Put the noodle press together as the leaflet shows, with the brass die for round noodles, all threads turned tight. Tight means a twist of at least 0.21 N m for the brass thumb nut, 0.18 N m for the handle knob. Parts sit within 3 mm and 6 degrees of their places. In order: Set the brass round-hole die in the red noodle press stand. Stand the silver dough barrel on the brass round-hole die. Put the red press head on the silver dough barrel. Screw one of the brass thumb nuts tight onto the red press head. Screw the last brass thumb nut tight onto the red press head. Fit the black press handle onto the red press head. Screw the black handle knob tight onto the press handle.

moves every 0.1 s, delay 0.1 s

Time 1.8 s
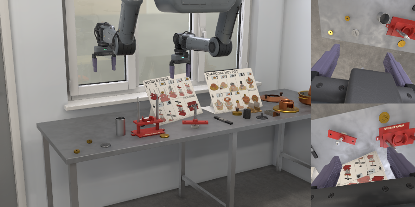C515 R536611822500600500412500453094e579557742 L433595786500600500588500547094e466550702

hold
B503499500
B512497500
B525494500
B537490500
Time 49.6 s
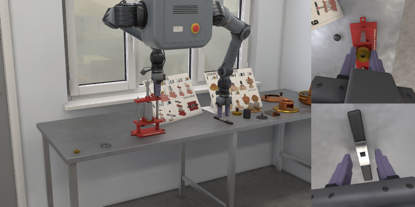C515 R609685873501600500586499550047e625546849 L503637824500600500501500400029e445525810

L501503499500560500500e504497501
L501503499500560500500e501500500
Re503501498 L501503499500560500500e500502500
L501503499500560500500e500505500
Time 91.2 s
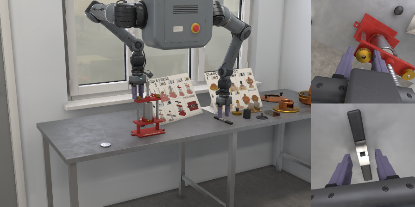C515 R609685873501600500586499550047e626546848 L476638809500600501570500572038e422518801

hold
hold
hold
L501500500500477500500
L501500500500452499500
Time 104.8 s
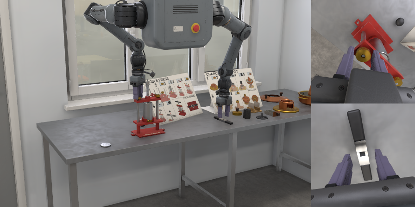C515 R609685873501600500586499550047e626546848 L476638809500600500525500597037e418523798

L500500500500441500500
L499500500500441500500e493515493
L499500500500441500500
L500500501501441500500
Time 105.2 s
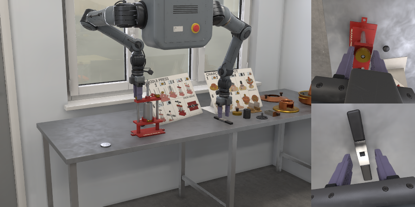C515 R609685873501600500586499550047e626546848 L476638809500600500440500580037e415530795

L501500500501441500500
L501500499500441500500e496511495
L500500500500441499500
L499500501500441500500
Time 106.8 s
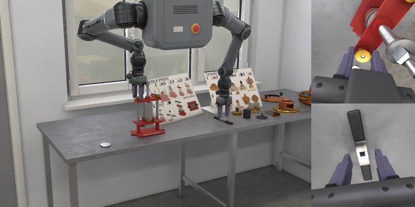C515 R609685873501600500586499550047e626546848 L476639809499600500588501453037e412540790

L500500499500483500500
hold
L500500500500499500500
hold
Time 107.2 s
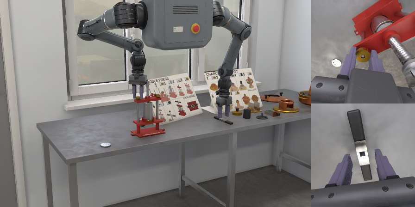C515 R609685873501600500586499550047e626546848 L476638809499600500597501477029e412541790

hold
L500500500500500500500
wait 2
L500500500500525500500
L500501500500550500500e503487506
L500501500500558500500
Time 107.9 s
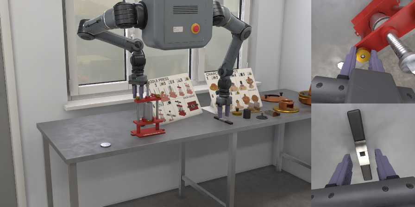C515 R609685873501600500586499550047e626546848 L476638809500600501582500443029e412538791

L500501500500558501500
L500501500500559501500e505486508
L500501499500560501500
L500500499500559501500
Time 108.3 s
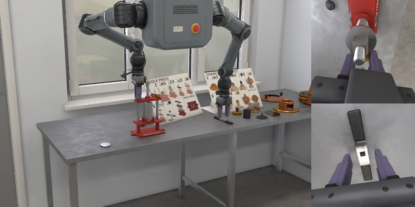C515 R609685873501600500586499550047e626546848 L476638809500600501507501400029e414532794

L500500499500559501500e507484508
L500500500500559501500
L500500500500559501500e509482509
L500500499499560501500
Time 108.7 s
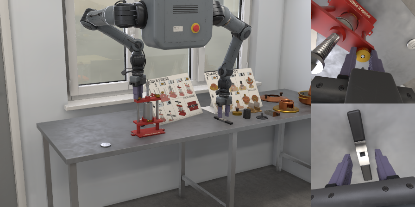C515 R609685873501600500586499550047e626546848 L476639809500600501427501432029e417525797

L500500499499560501500
L500500499500559501500e505494503
L500500499500559501500e503498501
Re500501500 L500500499500559501500e500501500
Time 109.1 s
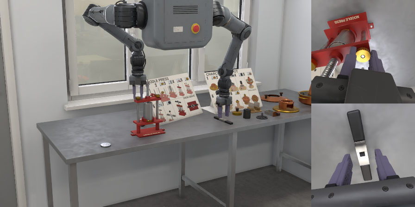C515 R609685873501600500586499550047e626546848 L476639809500600501401500514029e419522799

Re500500499 L500500499500559501500e501500501
Re500499499 L500500499500559501500e501500501
Re500499500 L500500499500560501500e503499502
Re500500500 L500500499500559501500e502500501
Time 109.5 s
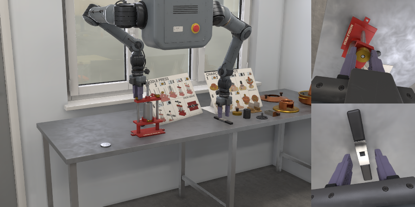C515 R610685873501600500586499550047e626546848 L476639809500600501450500586029e420521799

L500500499500559501500e500501500
Re500500500 L500500499500559501500e501501500
L500500499500560501500
L500500499500560501500
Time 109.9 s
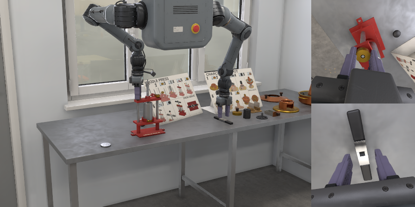C515 R609685873501600500586499550047e626546848 L476639809500600501536499593029e420520799

L500500499500556501510
L500500499499537501509
L500500499499517500500
hold
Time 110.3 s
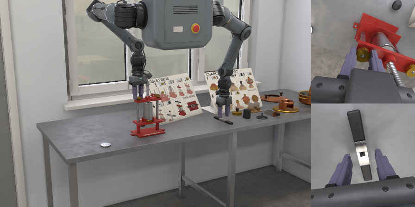C515 R609685873501600500586499550047e626546848 L476639809500600500581500559034e424516801

hold
L500500501
hold
hold
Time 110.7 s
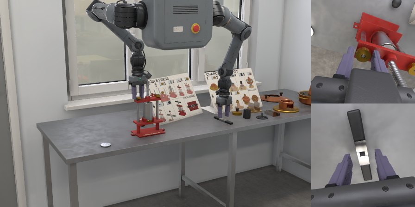C515 R609685873501600500586499550047e626546848 L476639809500600500581500558038e424516801

hold
L500500500500476500500
L500500500500452500500
L500500500500443500500
L500500500500442500500
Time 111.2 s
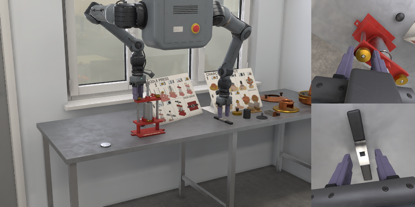C515 R609685873501600500586499550047e626546848 L476639809500600500537500593038e420521799

L500500501501442500500e491513494
L500500501501443500500
L500500500500443500500
L499500500500442500500
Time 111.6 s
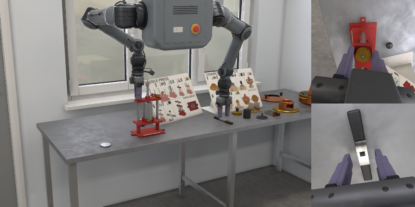C515 R610685873501600500586499550047e626546848 L476639809500600500452500588038e416528796

L500501500500442500500
L500501500501443499500
L500500500501443500500e494512493
L500500499500443500500
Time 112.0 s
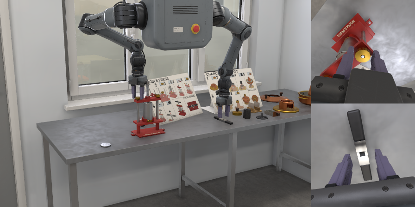C515 R609685873501600500586499550047e626546848 L476639809500600500402500520038e413534793

L501500501500442500500
L500500500500442500500
L500500500500442500500e497512494
L500500500501442500500e498505497
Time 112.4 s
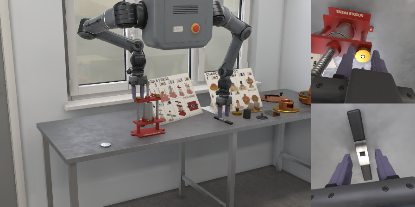C515 R609685873501600500586499550047e626546848 L476639809500600500422500438038e412540790

L500500500501442500500e499499500
L500500500500443499500e499501499
L500500500500443499500e500497501
L500500499500442500500
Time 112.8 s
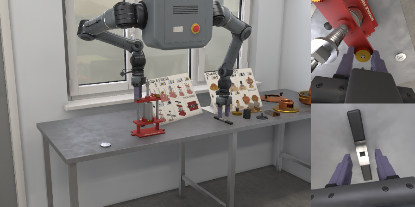C515 R609685873501600500586499550047e626546848 L476639809500600500497500400038e412540790

L500500500500442500500e501501500
L500501500500442499500e501498501
L500500501500443500500
L500500500500446500480e500499501
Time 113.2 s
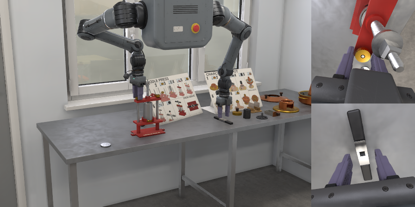C515 R609685873501600500586499550047e626546848 L476639809500600500575501434038e412541789

L500500499500464500500e500493503
L500499500500483500500
L500500500
hold
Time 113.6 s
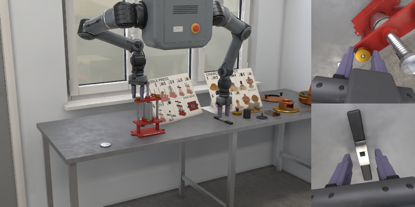C515 R609685873501600500586499550047e626546848 L476639809499600500593501464029e412540790

hold
hold
hold
L500500500500524500500
L500500500500549500500e503488506
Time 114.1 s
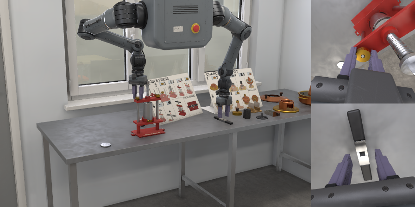C515 R610685873501600500586499550047e626546848 L476639809499600500587501451029e412539790

L500500500500559500500
L500500500500559500500e505483508
L500500500500559500500
L500500500500559501500
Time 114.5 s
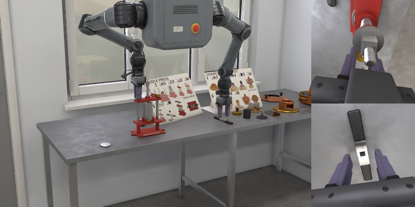C515 R609685873501600500586499550047e626546848 L476639809500600500516500401029e414532794

L500500500500559501500
L501500500500559501500e508484509
L501500500500559501500
L500500499500559501500e511482509
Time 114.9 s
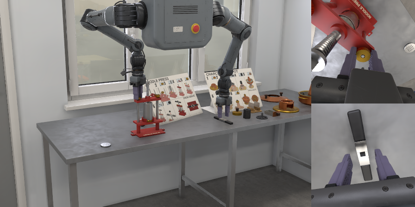C515 R609685873501600500586499550047e626546848 L476639809500600501434500425029e417526797

L500500499499559501500
L500500499499559501500e506493504
L500500499499559501500e501497502
L500500499500560501500e499503499
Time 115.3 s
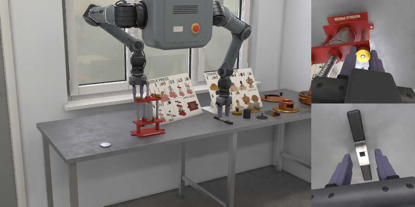C515 R609685873501600500586499550047e626546848 L476639809500600501400500505029e420522799

L500500499500559501500
L500500499499559501500e501500501
L500500499499559501500
L500500499500559501500e501499501
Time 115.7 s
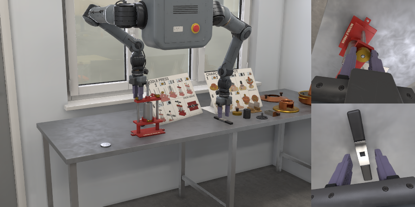C515 R610685873501600500586499550047e626546848 L476639809500600500441500581029e420522799

L500500499500560501500e499501500
L500500500500556500500e498503498
L501500500500536500500
hold
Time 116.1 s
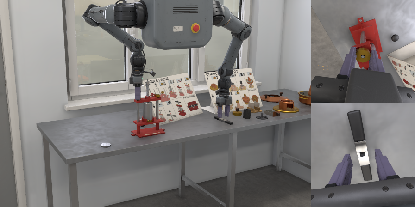C515 R609685873501600500586499550047e626546848 L476639809500600500511500599029e420522799

hold
L500500500500501500500
hold
L500500500500501500513
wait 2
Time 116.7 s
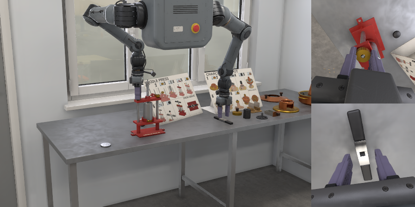C515 R609685873501600500586499550047e626546848 L476639809500600500512500599034e420522799

hold
R500501500 L499498500500500500500
R499508500500500501500 L493488497500497500500
R499515500 L485479494500493500500
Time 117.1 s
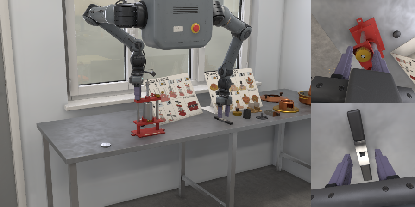C515 R610686873500600500586500550047e625547848 L475637809500600501511500599042e418520798

R498515499 L470483488500486500500
R498511500500500500464 L457491482500479500500e458498464
R500507500 L450497479499474500500e450510450
R500503499 L449501478499473500500e453514444
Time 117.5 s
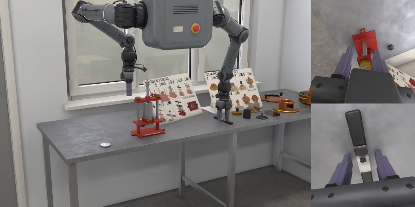C515 R609692873500600500586500550047e622552849 L458632802500600500482500598042e401519783

L450503478500474500500e458512440
L451504479500475500500e465511438
L450504479500481500500e473510437
L451504480500488500500e480508439
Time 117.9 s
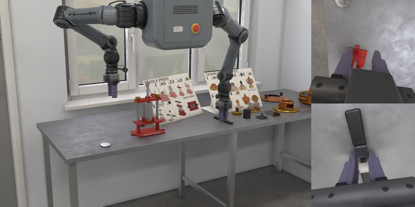C515 R609692873500600500586500550023e622552849 L436633793500600500448500586042e386524755

L460503483
L471502488
L484501495
L495500498
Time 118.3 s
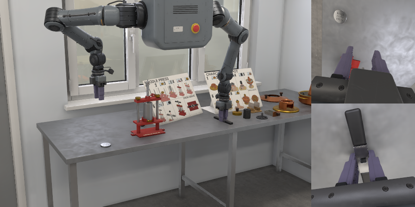C515 R609692873500600500586500550023e622552849 L423634787500600500445500583042e382524740

hold
hold
R496486498500498500500
R490472494500495500500
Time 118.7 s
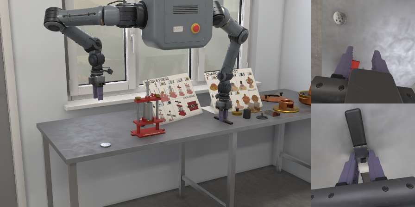C515 R608690873500600500586500551023e623550848 L423634787500600500445500583042e382524740

R480466488500490500500
R468466481500486500500
R461467477499484500500
R461469477499483500500e503485502
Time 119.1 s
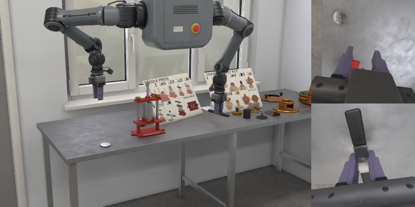C515 R596675865500600500574500567023e630540847 L423634787500600500445500583042e382524740

R461470477500481500500e499489504
R460471476500480500500e496491506
R460472476499479500500
R459472476499478500500
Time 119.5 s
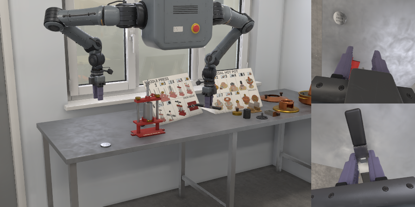C515 R579662855500600500551500586023e628536850 L423634787500600500445500583042e382524740

R459472476500478500500
R460472476500478500500
R460472476500477500500
R459471476500477500500
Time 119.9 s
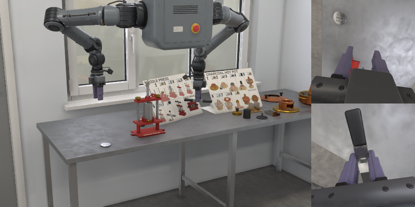C515 R561649844500600501519500598023e620535856 L423634787500600500445500583042e382524740

R459471476499478500500e460497522
R460472477499479500500e453495522 L500500500500499500500
R460472477500480500500
R460472476500480500500
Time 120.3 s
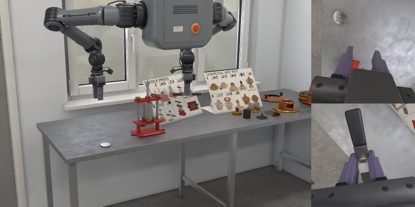C515 R543637834500600500486500599023e601533865 L423634787500600500444500583042e382524740

R459471475500481500500
R459471476500483500500e437487511
R460472476500484500500e432476506
R460472476500486499500e433471502
